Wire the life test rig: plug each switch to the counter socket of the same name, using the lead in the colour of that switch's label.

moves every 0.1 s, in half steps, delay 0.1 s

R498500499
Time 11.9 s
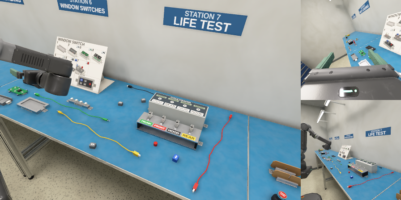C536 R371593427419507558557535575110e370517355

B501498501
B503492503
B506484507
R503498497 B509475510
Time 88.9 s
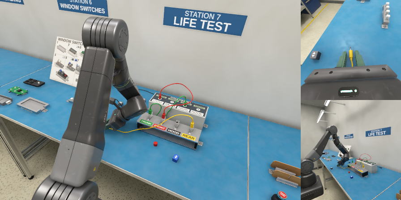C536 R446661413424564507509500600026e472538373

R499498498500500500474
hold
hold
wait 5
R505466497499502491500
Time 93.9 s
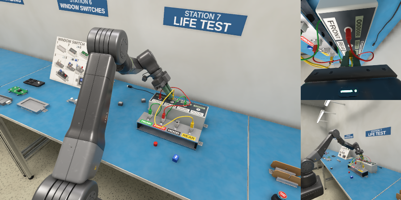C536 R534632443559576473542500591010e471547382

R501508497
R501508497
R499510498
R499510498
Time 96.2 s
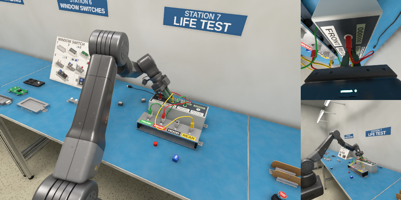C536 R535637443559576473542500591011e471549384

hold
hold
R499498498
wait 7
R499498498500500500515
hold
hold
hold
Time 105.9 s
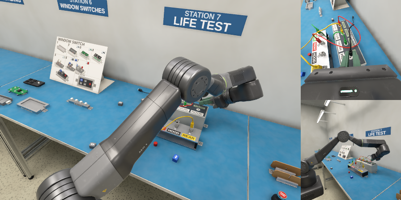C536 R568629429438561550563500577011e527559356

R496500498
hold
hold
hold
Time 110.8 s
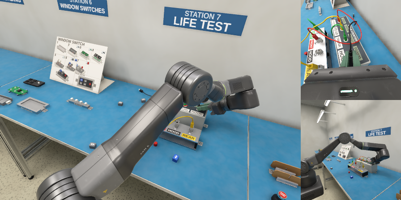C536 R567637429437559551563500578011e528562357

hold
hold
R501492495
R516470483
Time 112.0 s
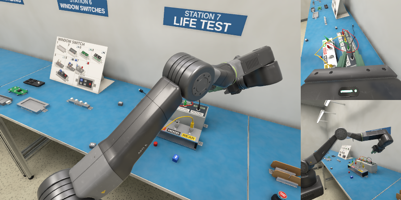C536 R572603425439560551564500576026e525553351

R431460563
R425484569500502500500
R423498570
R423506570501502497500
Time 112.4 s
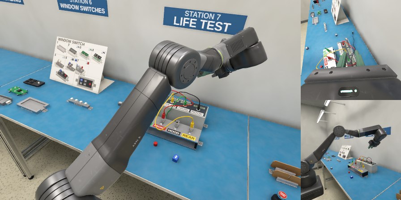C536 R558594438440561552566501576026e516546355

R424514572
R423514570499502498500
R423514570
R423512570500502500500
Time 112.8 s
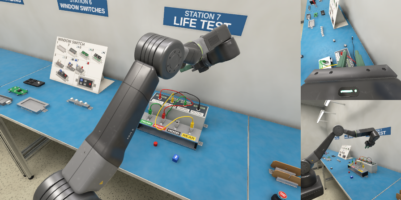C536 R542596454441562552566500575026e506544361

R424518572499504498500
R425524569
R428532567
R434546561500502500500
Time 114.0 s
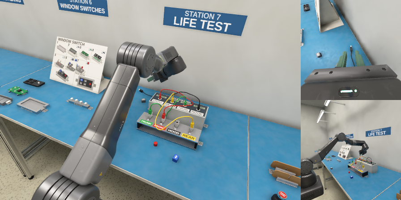C536 R505635490445564553570500572026e491559385

R484568512
R491536505
hold
R499498498
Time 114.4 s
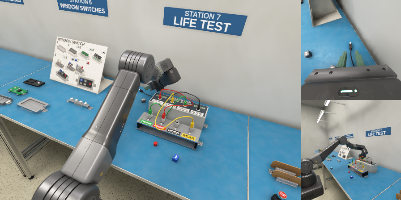C536 R501650493445564553570500572026e491566390

hold
R497498502
R483500515
R467508527
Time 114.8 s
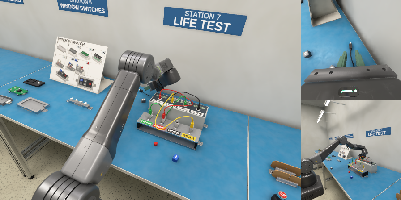C536 R501650494445564554570500572026e491567390

R458524535498500501500
R461536536
R472540524
R487534510
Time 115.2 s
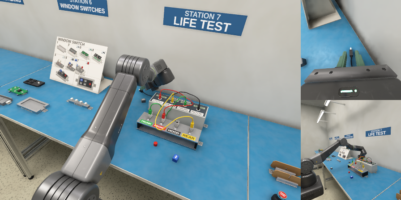C536 R493655501445565553570501572026e487573395

R497520502
R497510499
hold
hold
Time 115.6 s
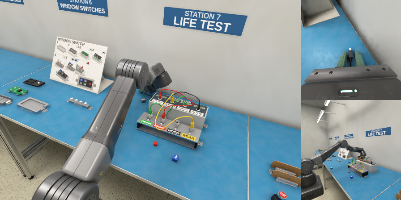C536 R492660503445564553570500572026e487577397

R501498497500500500474
hold
hold
hold
hold
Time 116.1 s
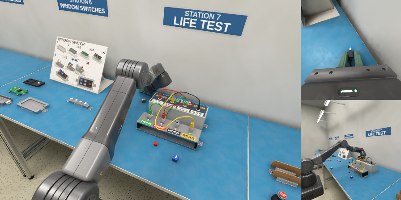C536 R492661503445564553570501572011e487577397

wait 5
R501498497
hold
hold
R502492496
R506464491501498495500
R512432486502498487500
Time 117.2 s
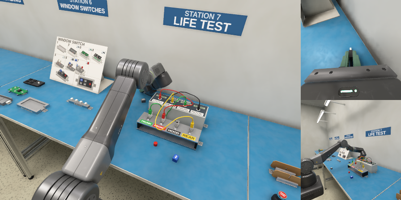C536 R492659502445565553570500572011e487577397

R522412475502496480500
R532408464501496474500
R541408456499498472500
R545412451499498472500
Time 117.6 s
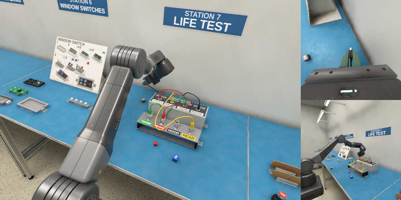C536 R498641496455572553567488573011e485562390

R550418448497498472500
R554422446496500470500
R556424445496502470500
R555424443493502469500
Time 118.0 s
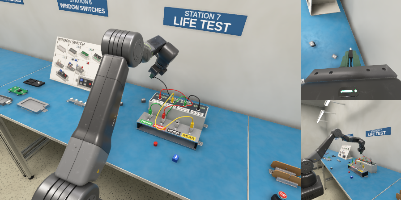C536 R509623485472581551562475574011e482547379

R555426443491502470500
R555426443490504469500
R555426441488504470500
R553428437486506469500
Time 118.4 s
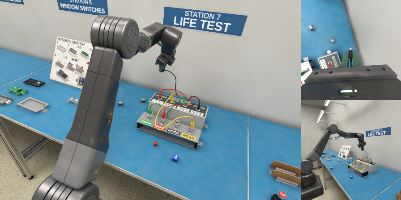C536 R522606473493589546557466575011e479536369

R551438429484506470500
R544450419482506471500
R536470405479506473500
R525490398477506474500
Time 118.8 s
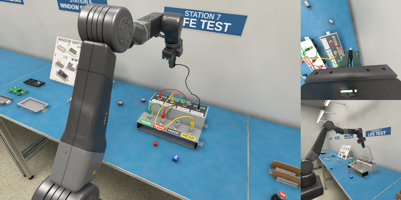C536 R533594456515593534552463577011e476528359

R512510397475506475500
R502528396474504476500
R492542399472504477500
R489548401472504477500
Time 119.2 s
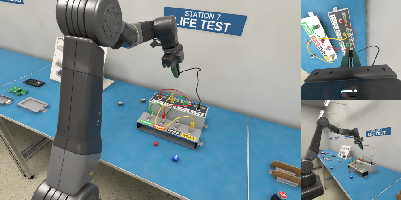C536 R535597433533593516549468582011e471521348

R488552404471502480500
R489554406471500483500
R493560411469500484500
R501566420469500484500
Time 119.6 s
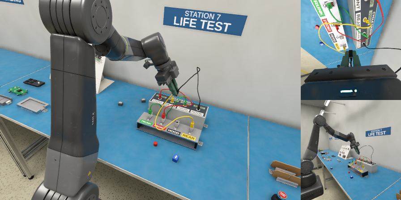C536 R533609413547588496545480587011e467518342

R514578458470498485500
R525586499471498487500
R522586513475498490500
R510576508481496493500
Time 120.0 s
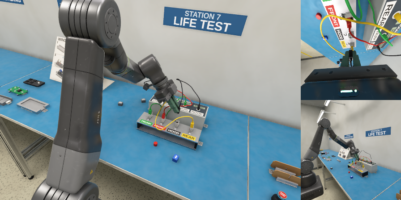C536 R537627406556579477543496590011e469523353

R500542500
R499512498499498498500
hold
hold
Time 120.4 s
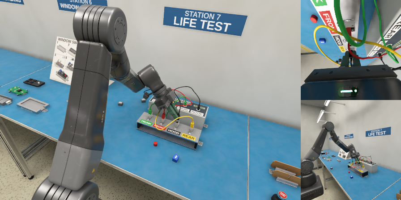C536 R537635407559576474541500591011e472529362

hold
R499502498
R499506498
R499510498
R499510498
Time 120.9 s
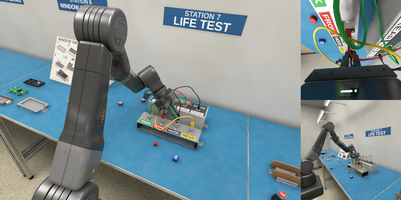C536 R537636407559576474541500591011e472530363

R499508498
R499508498
R499510498
R499510498
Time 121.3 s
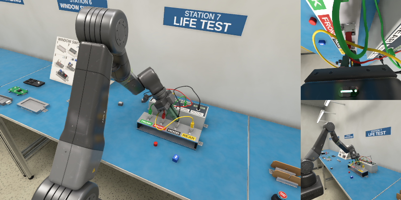C536 R537638407559576474541500591011e472531364

R501514497
R501514497
R501516497
R501520497
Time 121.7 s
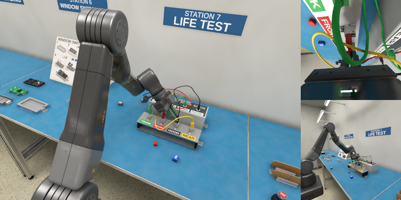C536 R537639407560576474541499591011e473531365

R501520497
R501520497
R501524497
R502500499501500502500
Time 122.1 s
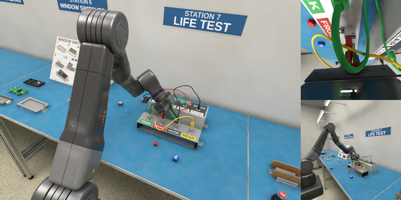C536 R537640407560575474541499591011e473532366

hold
hold
R501500497500500500500
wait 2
R501498497501500502500
R501496497
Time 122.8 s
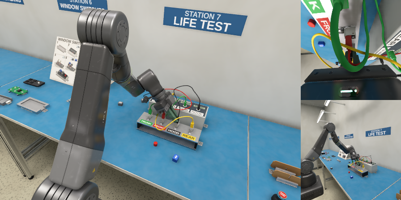C536 R537640407560576473541500591011e473532365

hold
hold
R501496497499502498515
hold
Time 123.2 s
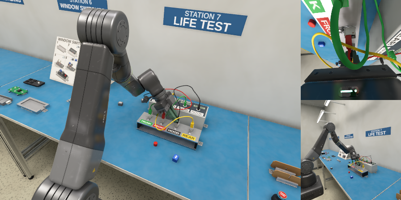C536 R537640407559577474541500591011e473531365

R501496497500500500500
hold
hold
hold
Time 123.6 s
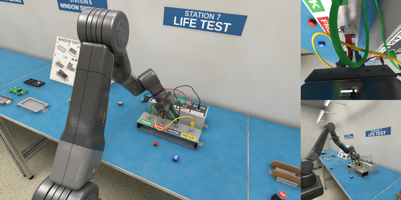C536 R537640407559577474542500591026e473531365

R492486502
R481462507
R474438507507498503500
R472422503514496508500
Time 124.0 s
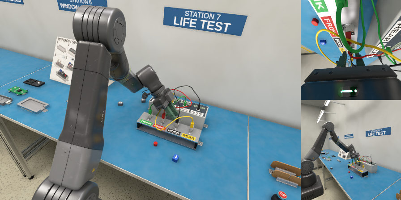C536 R535634408559577474541499591026e471530363

R473414498522494513500
R476410491527494514500
R479410485528494516500
R477412481528496516500
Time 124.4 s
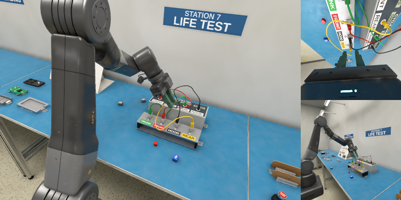C536 R529615407552585491538487592026e465519345

R472416477527496514500
R466418471527496514500
R465426470526498512500
R467438473523500512500
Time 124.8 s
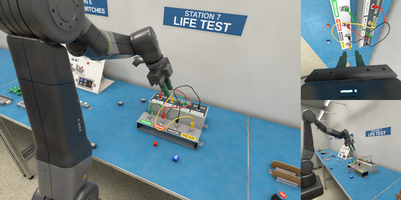C536 R523597402542590511537471588026e459512322

R477458481515500510500
R490482492
R497498499
hold
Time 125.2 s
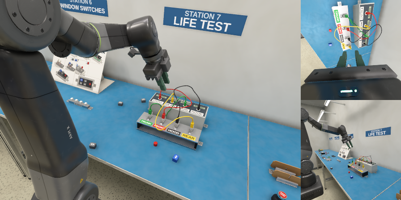C536 R519589399538590520539465585026e455510310

hold
hold
hold
R500500500
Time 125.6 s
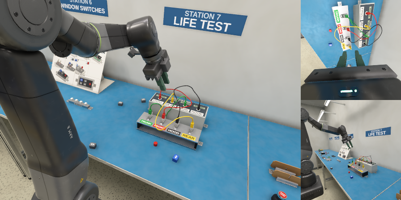C536 R519590399538591520539465585026e456510310

hold
hold
hold
hold
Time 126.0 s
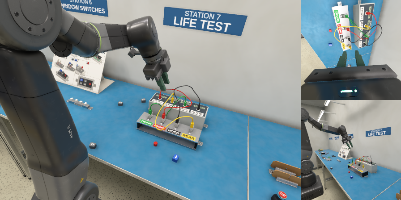C536 R519590399538591519539465585026e456510310

done
